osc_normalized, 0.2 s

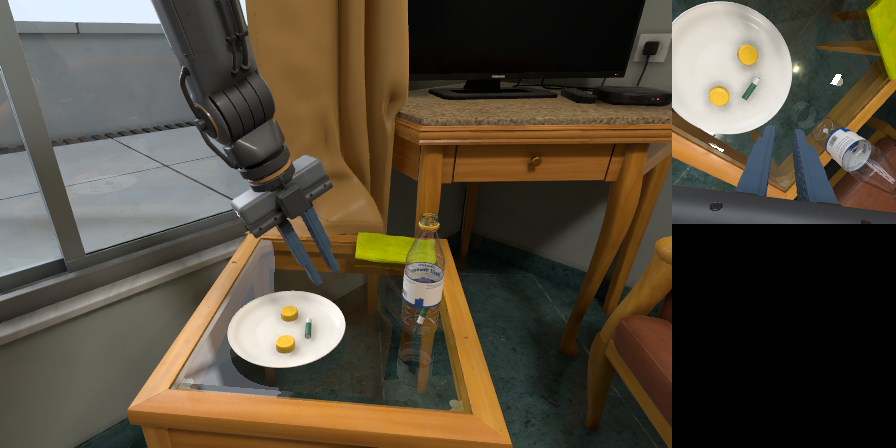R 343 511 640, 37 11 -92, 80 47 38, 22. Camera 353 -23 964, 2 91 -42, 100 -2 -1

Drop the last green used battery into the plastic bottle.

[-0.057, -0.014, -0.097, 0.120, 0.145, -0.108, 0.66]
